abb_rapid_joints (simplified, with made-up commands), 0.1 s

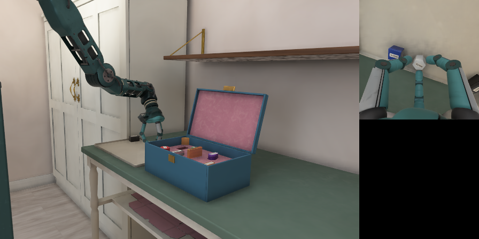R joints -21 29 53 -40 -99 -66, 503 78 37, 2 -6 -100, 4 100 -6, 36, tips 0 -27 152, 23 13 152, -23 13 153. Torso joints 719. Base. Camera -91 -983 349, 56 81 -17, 83 -56 2
MoveAbsJ [-21.3,29.0,53.5,-40.4,-99.3,-66.3], v10, fine, tool0;
g_MoveTo 35.9;
Set_thumb [0.0,-26.7,152.3];
Set_index [22.5,13.0,152.2];
Set_middle [-22.6,13.0,152.6];
Set_torso [718.9];
Set_base [0.0,0.0,0.0];

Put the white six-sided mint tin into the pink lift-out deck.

MoveAbsJ [-21.3,29.4,51.1,-40.2,-97.7,-65.0], v100, fine, tool0;
g_MoveTo 35.7;
Set_thumb [0.0,-25.9,152.2];
Set_index [22.0,12.4,152.1];
Set_middle [-21.9,12.9,152.5];
